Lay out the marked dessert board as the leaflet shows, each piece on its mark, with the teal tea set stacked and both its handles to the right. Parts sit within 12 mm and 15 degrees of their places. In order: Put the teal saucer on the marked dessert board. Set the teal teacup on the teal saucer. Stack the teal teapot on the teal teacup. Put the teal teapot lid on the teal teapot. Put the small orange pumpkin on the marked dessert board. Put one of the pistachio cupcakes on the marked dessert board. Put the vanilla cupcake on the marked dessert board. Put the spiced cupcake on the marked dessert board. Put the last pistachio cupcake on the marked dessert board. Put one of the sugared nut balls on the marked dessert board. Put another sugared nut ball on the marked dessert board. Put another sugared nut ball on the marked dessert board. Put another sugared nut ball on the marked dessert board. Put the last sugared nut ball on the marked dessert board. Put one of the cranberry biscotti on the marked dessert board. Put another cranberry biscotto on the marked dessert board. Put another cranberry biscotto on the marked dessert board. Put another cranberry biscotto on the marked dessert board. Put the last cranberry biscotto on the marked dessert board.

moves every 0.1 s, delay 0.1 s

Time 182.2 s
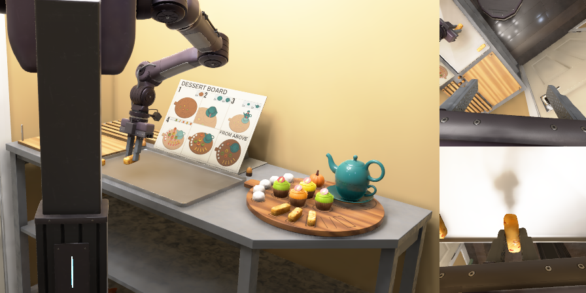C517 R439651699487597480585500447020e502552674 L350522709500600500401500483110e332455634

R545497472500494500500
R545497472500494500500
R545496473500494500500
R545497473499495500500
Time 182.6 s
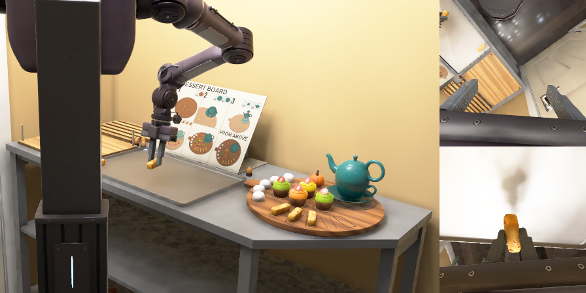C517 R457650689489597479589500454020e520546664 L349523709500600500401500483110e332455634

R544497473499495500500
R544497472500494500500
R544497473500494500500
R544497473500494500500
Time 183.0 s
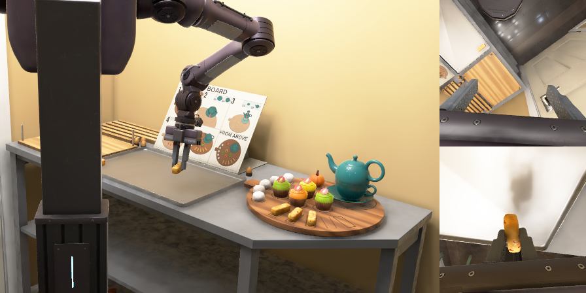C517 R480649676491597478593500464020e532538653 L350523709500600500401500483110e332455634

R544496473500494500500
R544497472500494500500
R544497472500494500500
R544496473500495499500
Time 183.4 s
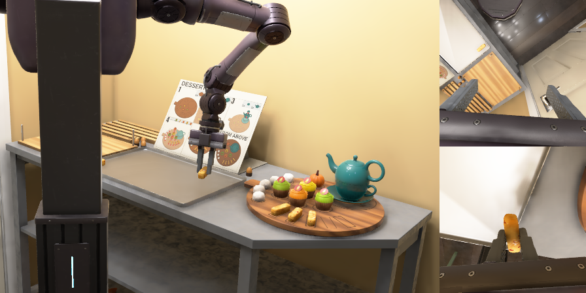C517 R500648664493597477596500473020e540528641 L350522709500600500401500483110e332455634

R544496473500495499500
R544497473500494500500
R544497473500494500500
R545497472500494500500
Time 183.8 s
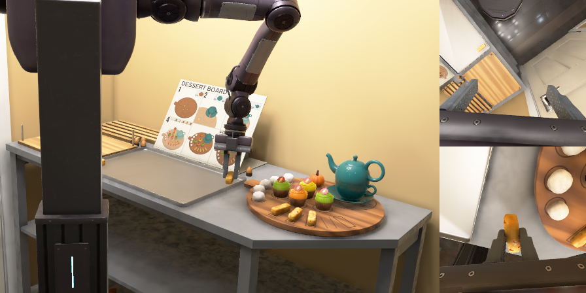C517 R521647653495597476598500481020e544518632 L350523709500600500401500483110e332455634

R544496472501494500500
R544496473501494500500
R544497473500494500500e500490491
R544497473500495499500e500493492
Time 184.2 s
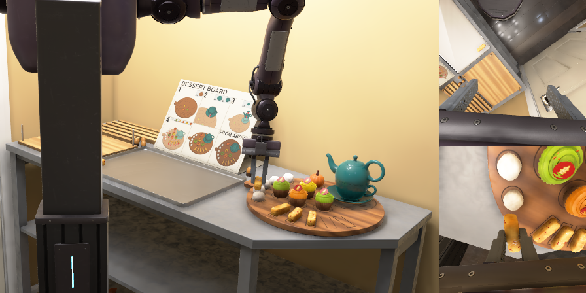C517 R541645642497597476600501491020e545510626 L350523709500600500401500483110e332455634

R544496473500495499500e500495494
R544496473500494500500
R544497473500494500500
R544498473500494500500
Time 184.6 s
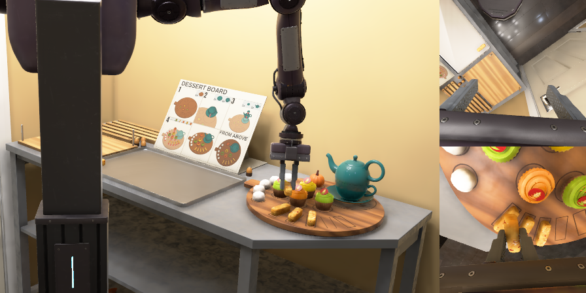C517 R562644630499597476600500499020e545507623 L350523709500600500401500483110e332455634

R544502473500494499500
R541509474500494499500
R532521479
R523529486501498500500
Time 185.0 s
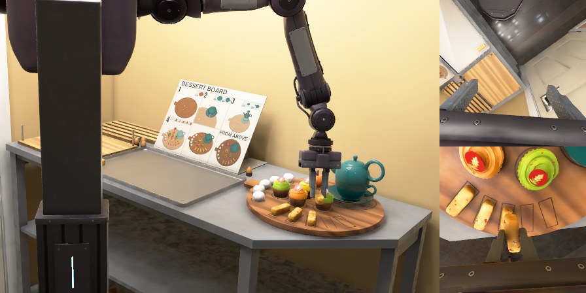C517 R582646619502597476600500509020e545511626 L350523709500600500401500483110e332455634

R512527493
R503521496500500499500
R499514498
R498509499500500499512
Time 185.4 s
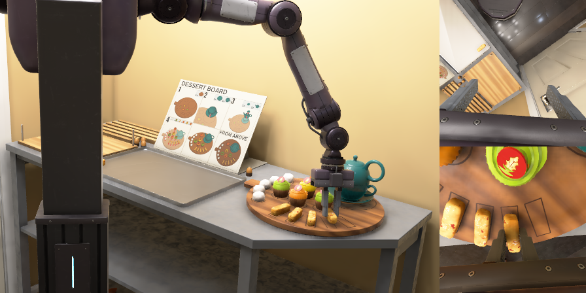C517 R589658616502597476599501510020e543525631 L350523709500600500401500483110e332455634

R499504499
R499502499
hold
hold
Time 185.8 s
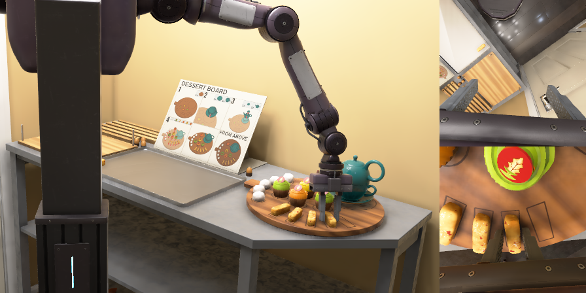C517 R588661616503597476599500510032e543529632 L349523709500600500401500483110e332455634

hold
hold
hold
hold
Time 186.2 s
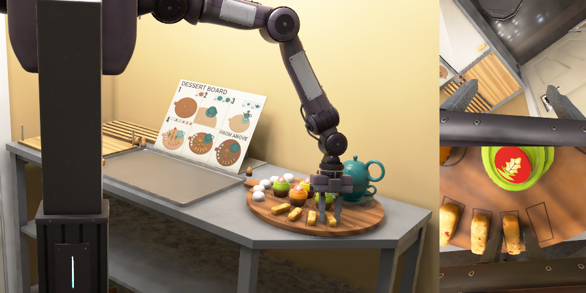C517 R589661616503597476599500510032e543528632 L350523709500600500401500483110e332455634

R498486500
R493474503
R479473511502502500500
R464480519503504501500
